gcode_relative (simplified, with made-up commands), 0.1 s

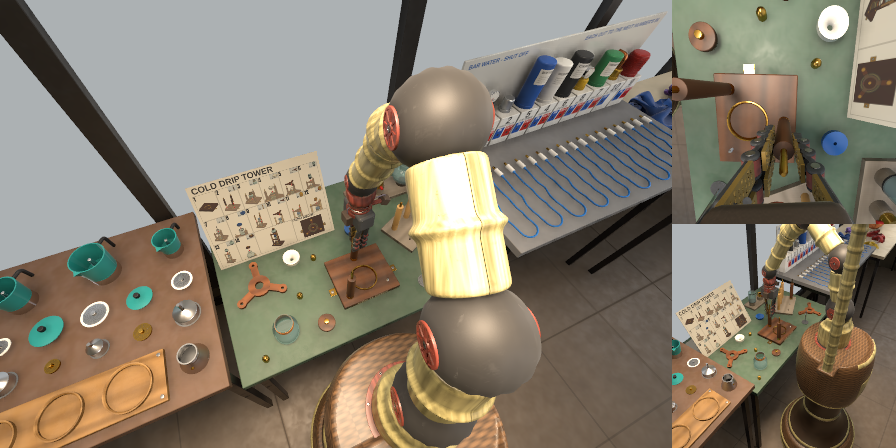R 493 -95 133, 0 0 -100, 100 8 0, 23. Base. Head -23 55. Camera 43 162 961, 53 -22 -82, -39 -92 0

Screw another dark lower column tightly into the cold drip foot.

G91 G1 X0.4 Y0.1 Z0.0 A0.0 B0.0 C-11.8 S13.5
